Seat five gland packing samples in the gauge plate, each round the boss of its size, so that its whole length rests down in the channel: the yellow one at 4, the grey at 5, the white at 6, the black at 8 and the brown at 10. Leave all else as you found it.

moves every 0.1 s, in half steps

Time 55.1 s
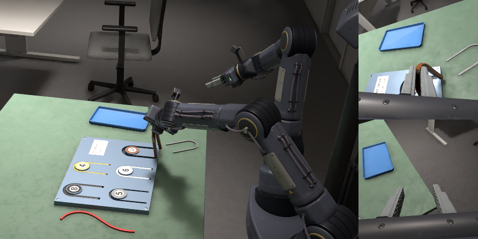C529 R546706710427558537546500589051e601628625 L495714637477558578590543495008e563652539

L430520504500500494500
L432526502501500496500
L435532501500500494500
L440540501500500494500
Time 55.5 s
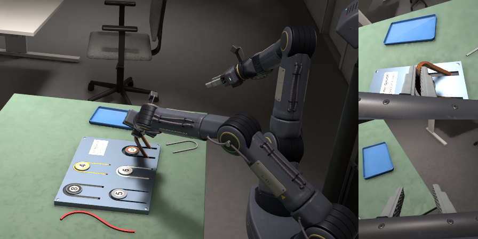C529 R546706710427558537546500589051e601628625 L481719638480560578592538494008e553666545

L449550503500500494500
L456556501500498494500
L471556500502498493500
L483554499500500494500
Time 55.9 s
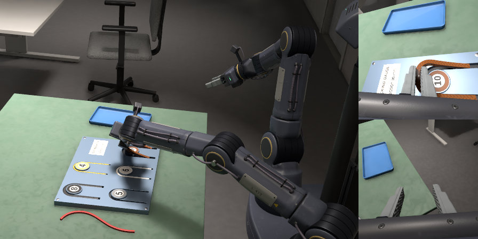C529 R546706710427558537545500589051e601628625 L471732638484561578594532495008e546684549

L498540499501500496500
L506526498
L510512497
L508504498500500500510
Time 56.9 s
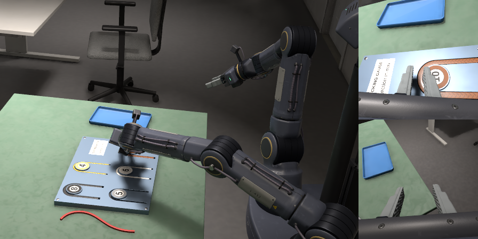C529 R546706710427558537545500589051e601628625 L472737638484561578595531495017e545687549

L510488499
L524482503499496498500
L540478509500492494500
L562478517500488492500
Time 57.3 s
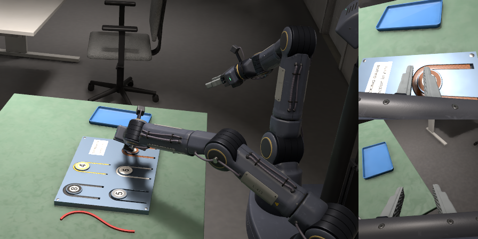C529 R546706710427558537546500589051e601628625 L476734639483561577596529498017e548679549

L580482522499484490500e554420513
L589482525500480487500
L591484525500478487500
L594486526500478487500
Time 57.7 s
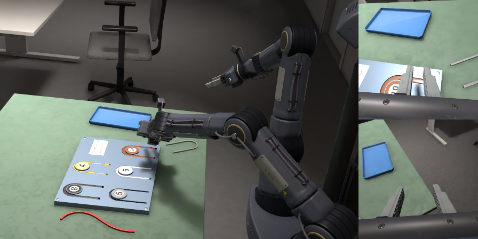C529 R547706710427558537546500589051e601628625 L492730644479563575597522510017e560663551

L594488528502478487500
L597494529502478487500
L596504527503478489500
L595512526503480489500
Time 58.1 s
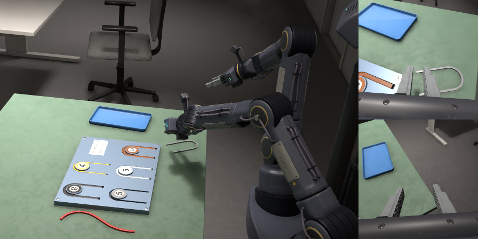C529 R547706710427558537546500589051e601628625 L515728652472564572595511528017e575654556

L591518525503480489500
L587520524505480488500
L575518521503484491500
L555514515502488493500
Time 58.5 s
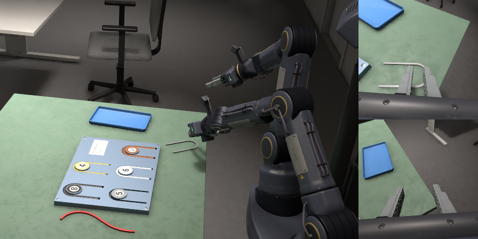C529 R547706710427558537546500589051e601628625 L533732657467564569591502541017e590651563

L534510509501492498500
R501500498 L518506503
L506502498502500499500
hold
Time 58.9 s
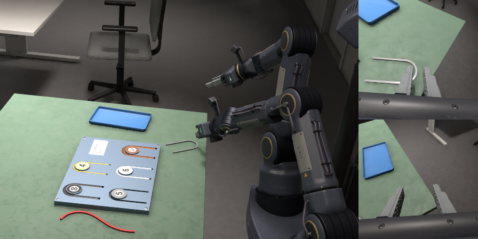C529 R547706710427558537545500589051e601628624 L538733658465564568589501545017e594651565

L499500498500500500500
hold
hold
L499510502
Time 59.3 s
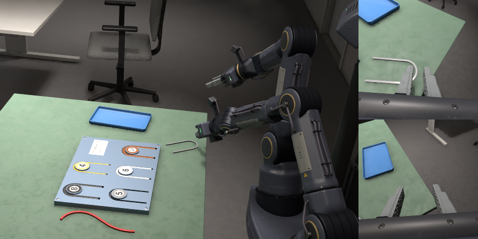C529 R547706710427558537546500589051e601628624 L538733658466564568589500545017e594651565

L496520507
L493530512
L490538516
L491536513
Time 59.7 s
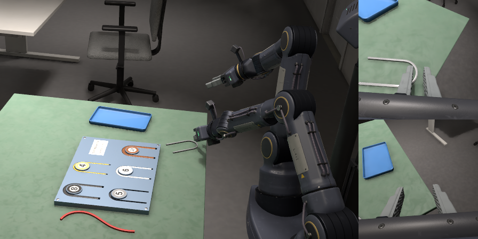C529 R547706710427558537546500589051e601628624 L537738661466564568589500545017e591656568

L494528508
L497520505
L499512502
hold
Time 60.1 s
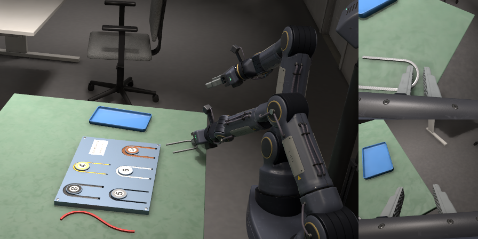C529 R547706710427558537545500589051e601628624 L535743663466564568589500545017e588659569

hold
L501502498500500500483
hold
hold
hold
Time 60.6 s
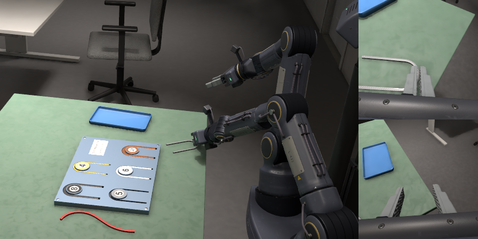C529 R547706710427558537545500589051e601628624 L535743663466564568589500545003e588659569

hold
hold
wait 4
Le494498495
hold
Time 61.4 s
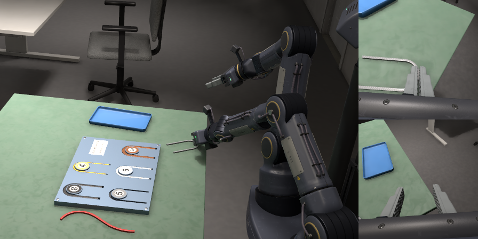C529 R547706710427558537545500589051e601628624 L535743663466564568589500545003e587659569

Le493500496
hold
hold
L499494496499500502500e504496499
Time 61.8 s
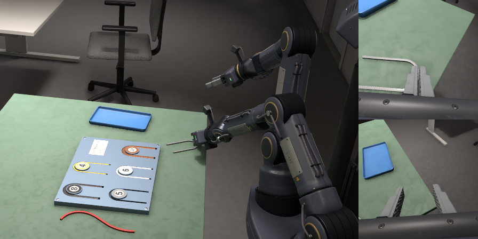C529 R547706710427558537545500589051e601628624 L535743663466564568589500545003e586659568

L496486495497500505500
L491472492497500509500
L485458492494500514500
L479442487489500520500
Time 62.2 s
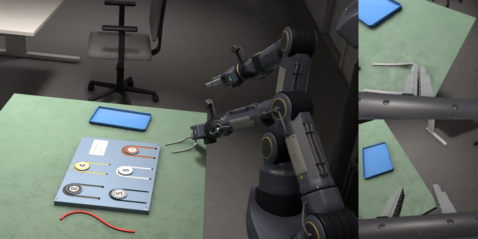C529 R547706710427558537546500589051e601628624 L532736662460564566589510544003e590656568

L475426485487500525500
L471418481486500529500
L468414478486500529500
L470420469487500527500
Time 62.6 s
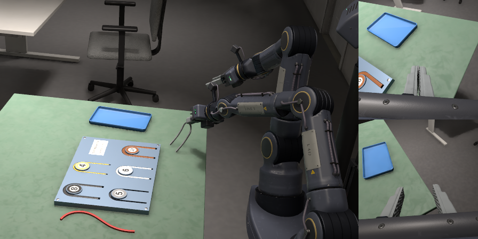C529 R547706710427558537546500589051e601628624 L527720658449562560586530542003e604653569

L471434459490504524500
L473452444491508519500
L475468430493510512500
L478484419497512505500
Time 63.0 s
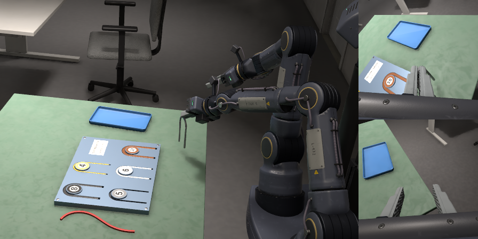C529 R547706710427558537545500589051e601628624 L521709647444558559582544535003e604645560

L479496408499516502500
L479502404500518500500
L481502403499518498500
L481502403500518500500
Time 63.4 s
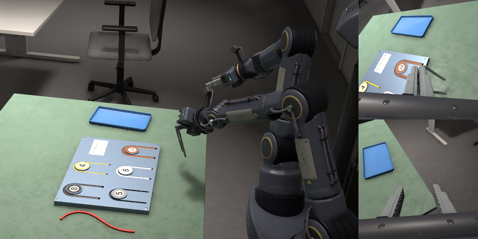C529 R547706710427558537545500589051e601628625 L516708624452558566586545523003e588636536

L483504401500518500500
L483502401501518498500
L481502401501520498500
L481502403500520500500e452532368
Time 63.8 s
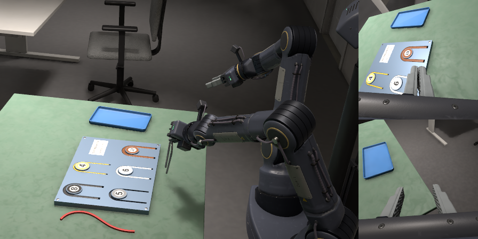C529 R547706710427558537545500589051e601628625 L512708605460558571588545513003e574637507

L480502399500518500500
L481502403500516500500
L482504405500516500500
L486504421501516498500
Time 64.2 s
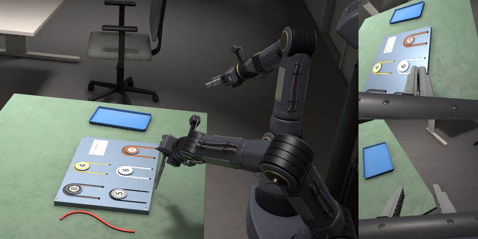C529 R547706710427558537545500589051e601628625 L507708582470557576589546500003e569645482

L489504434501512498500
L492504452500508500500
L495502468500506500500
L497502484
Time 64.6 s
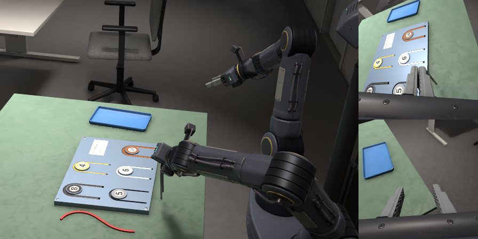C529 R547706710427558537545500589051e601628625 L505709573475557578589545495003e570649473

hold
L502502499
hold
hold
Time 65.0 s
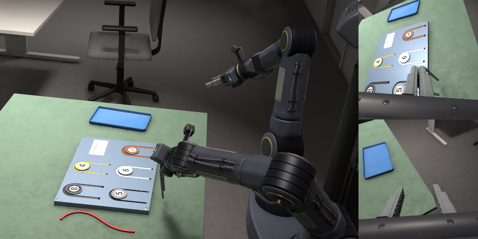C529 R547706710427558537546500589051e601628625 L505709573475557578589545495003e569650472

hold
hold
hold
hold
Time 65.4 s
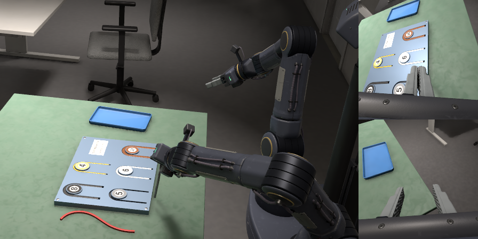C529 R547706710427558537546500589051e601628625 L505709573475557578589545495003e569650472

hold
hold
L494504500
L482508501
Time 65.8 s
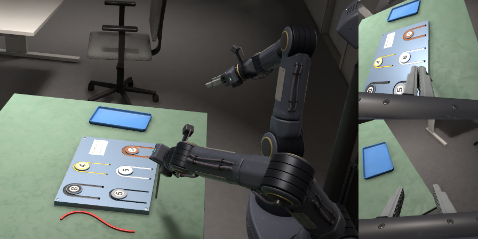C529 R547706710427558537546500589051e601628625 L504709573475557578589545495003e569650473

L465514502499500498500
L450516500499500498500
L442516503500500494500
L436516503499500490500e451536523
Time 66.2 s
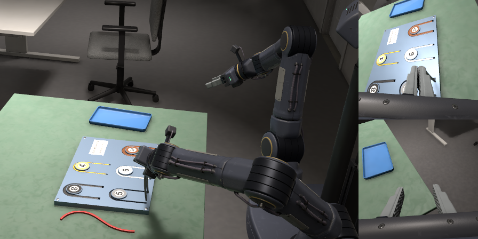C529 R547706710427558537546500589051e601628625 L492712574478559578591541494003e561655476

L436516503499500490500
L438520502500498487500
L440526503500498487500
L442534503498500488500
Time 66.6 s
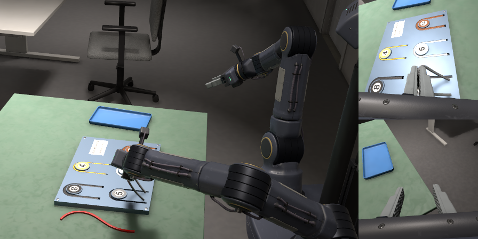C529 R547706710427558537545500589051e601628625 L480717574483561578594533495003e550663482

L448542501498500488500
L452550502500500485500
L461554501500498485500
L471556500500500485500
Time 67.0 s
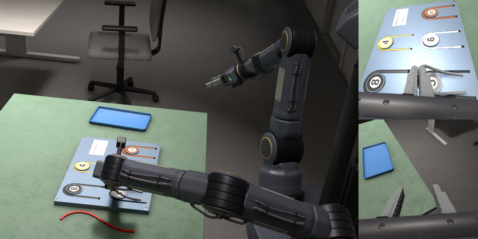C529 R546706710427558537546500589051e601628625 L469727575490563577597523494003e541675490

L483552499500500487500
L491548498499498490500
L500532500498498494500
L506520500499500496500
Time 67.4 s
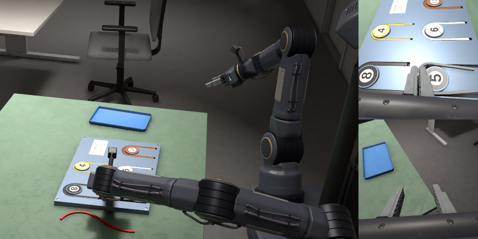C529 R547706710427558537545500589051e601628625 L467737575495564577599514495003e537682494

L508510500
L508504498500500500510
L505502496500500500509
L501500498
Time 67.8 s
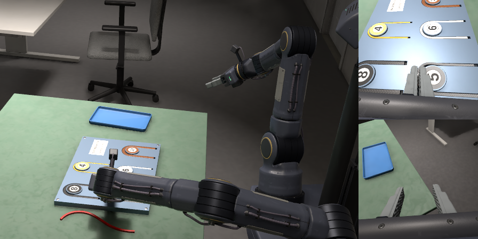C529 R547706710427558537546500589051e601628625 L468738575496564577599514494003e537682493

hold
hold
hold
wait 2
L504496499
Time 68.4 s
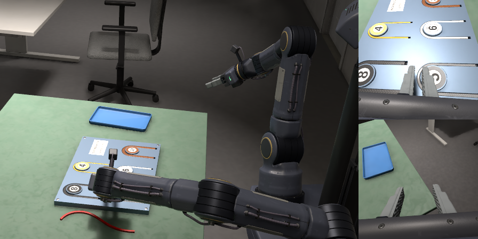C529 R547706710427558537546500589051e601628625 L468738575496564577599514494012e537682494

L505488496
L509476489502496499500
L515466481502492499500
L522454468501486498500
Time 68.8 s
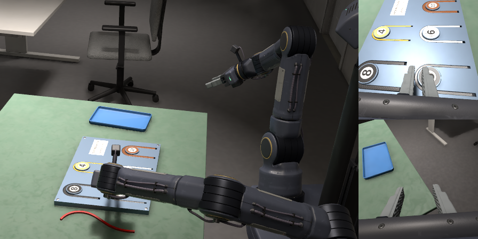C529 R546706710427558537545500589051e601628625 L470732572493564577599513499012e539678490

L528446456503478497504
L535446443503474497500e559434438
L537452437503472495511e565438439
L541460433505468494500e573438445
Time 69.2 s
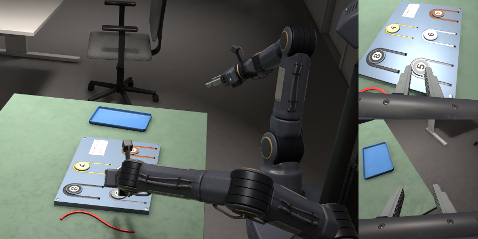C529 R547706710427558537545500589051e601628625 L477720560478562575598510520023e552664478

L544468432505468496507
L546472430505468496500
L547474427505466496507
L546476430505466496500
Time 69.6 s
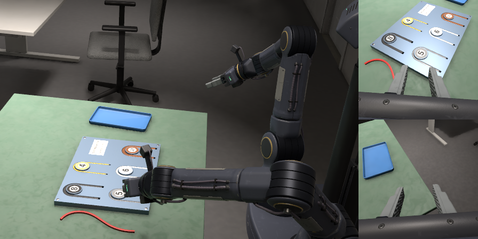C529 R547706710427558537545500589051e601628625 L487714545461560570590506544036e570651469

L546474430505466496507
L547474427505466496500
L544476430505468496505
L538478438506470498500
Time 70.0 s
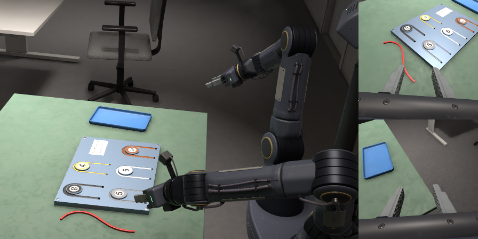C529 R547706710427558537545500589051e601628625 L495709531448559562577502563048e591642466

L533482448504474499500
L524488463504482499500
L516494478502490499500
L507498489
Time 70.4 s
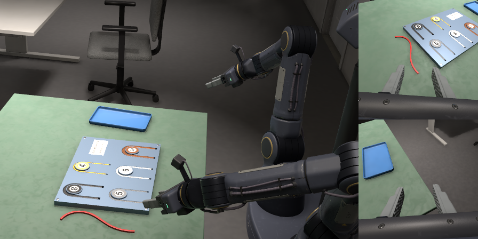C529 R547706710427558537545500589051e601628625 L500706523439557555567500574048e602638469

L503500497
L502502499500500500500
hold
hold
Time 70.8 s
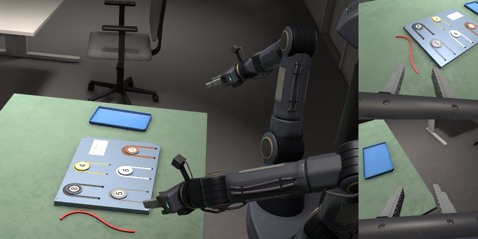C529 R547706710427558537545500589051e601628625 L501706522439558555567500574048e603637469

hold
hold
hold
hold
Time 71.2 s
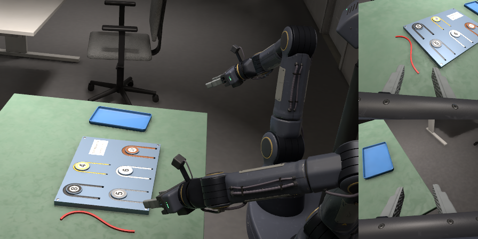C529 R547706710427558537545500589051e601628625 L501706522439558555567500574048e603637469

done
